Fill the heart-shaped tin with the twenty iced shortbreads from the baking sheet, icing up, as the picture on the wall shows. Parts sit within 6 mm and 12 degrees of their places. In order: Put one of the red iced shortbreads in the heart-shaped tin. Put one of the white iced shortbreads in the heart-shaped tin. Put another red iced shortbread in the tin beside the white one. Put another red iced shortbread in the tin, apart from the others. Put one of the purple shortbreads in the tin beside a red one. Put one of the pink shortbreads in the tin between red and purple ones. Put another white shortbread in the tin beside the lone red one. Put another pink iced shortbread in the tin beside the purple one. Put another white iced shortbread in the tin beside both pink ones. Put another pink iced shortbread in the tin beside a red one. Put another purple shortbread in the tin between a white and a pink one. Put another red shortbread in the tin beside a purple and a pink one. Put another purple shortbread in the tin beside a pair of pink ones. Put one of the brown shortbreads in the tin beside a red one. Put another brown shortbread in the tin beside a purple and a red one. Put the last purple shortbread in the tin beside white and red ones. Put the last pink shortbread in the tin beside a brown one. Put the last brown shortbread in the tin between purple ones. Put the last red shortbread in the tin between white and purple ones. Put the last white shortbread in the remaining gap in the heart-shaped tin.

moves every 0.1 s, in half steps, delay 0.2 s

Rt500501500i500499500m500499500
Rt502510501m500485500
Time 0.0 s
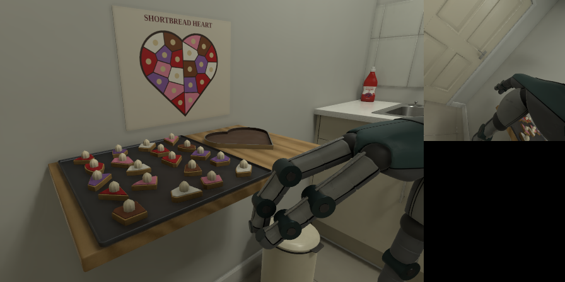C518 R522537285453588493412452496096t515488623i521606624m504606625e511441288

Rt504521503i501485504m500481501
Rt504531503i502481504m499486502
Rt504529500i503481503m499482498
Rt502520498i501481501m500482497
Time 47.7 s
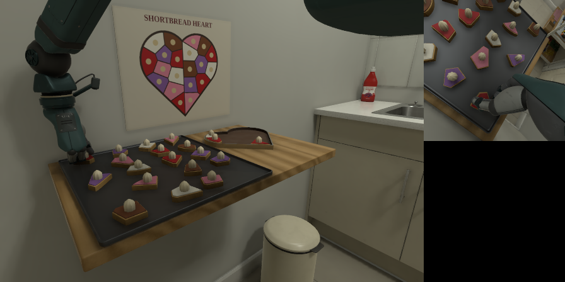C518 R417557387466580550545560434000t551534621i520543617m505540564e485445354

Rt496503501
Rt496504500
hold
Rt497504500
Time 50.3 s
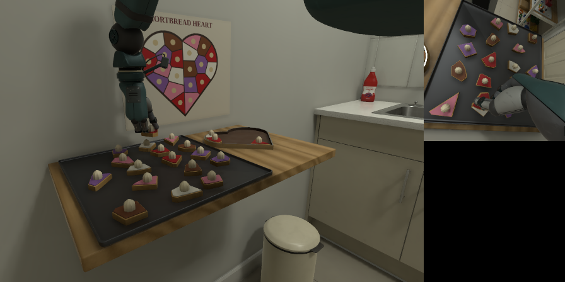C518 R454545412492580560510560421000t547536622i520544618m505540564e500418372

R605500573500542500500
R605500573500542500500
R605500573499542498500
R606500574499540498500
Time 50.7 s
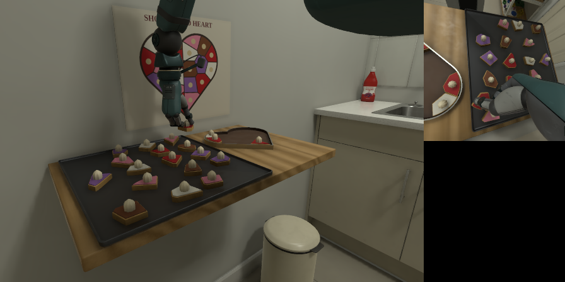C518 R480545429513580559482560422000t547536622i520544618m505540564e511415383

R605500575500540500500
R605500575500542500500
R605498575500542500500
R604500571500540500500
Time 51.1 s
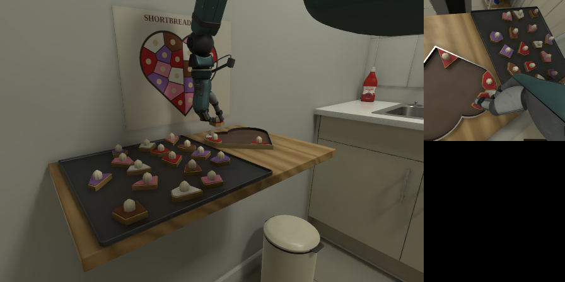C518 R504545445531580552460560431000t547536622i520544618m505540564e524416393

R593502564500536500500
R579506555502530499500
R555512538502522499500
R534514524503514500500
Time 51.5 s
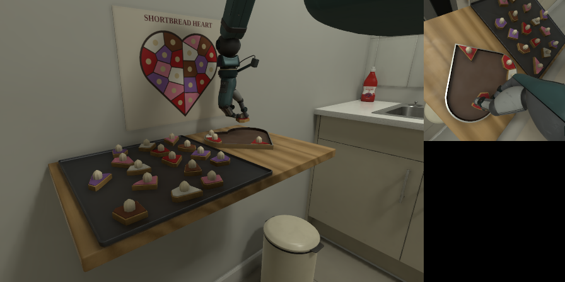C518 R526545460544580540441560446000t547536622i520544618m505540564e538420402

R514510512
hold
hold
hold
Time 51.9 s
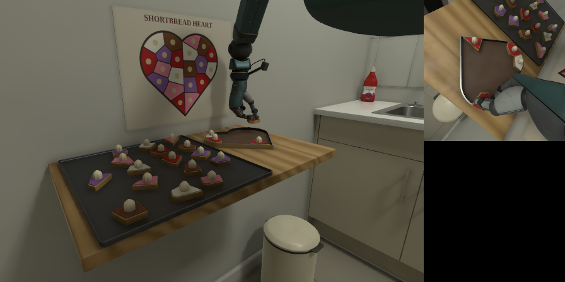C518 R535548466549580536435560453000t547536622i520544618m505540564e543425405

R502506499500504500500
R502514499499508498500
R500522500
R500524500500502500500
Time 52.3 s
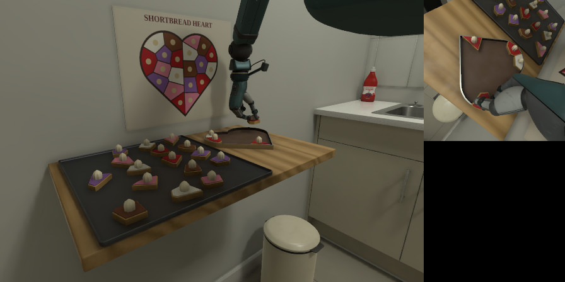C518 R535549465549580535434560454000t547536622i520544618m505540564e543425405

R499524498
R500522500
R501518502
R502514503
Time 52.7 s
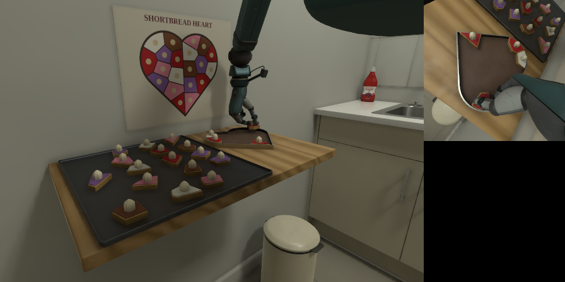C518 R535554465550580533434560455000t547536622i520544618m505540564e543429406

R501508504
hold
hold
hold
